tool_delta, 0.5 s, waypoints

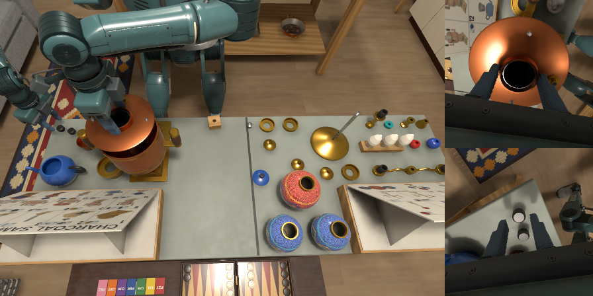R -575 718 439, 1 100 0, 23 0 97, 36. L -232 463 301, 1 100 -1, -3 1 100, 62. Base. Camera 770, 2 90 44, 100 -2 0

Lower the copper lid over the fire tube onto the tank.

R499501500500500500501 L500500520500500500490 B500500500
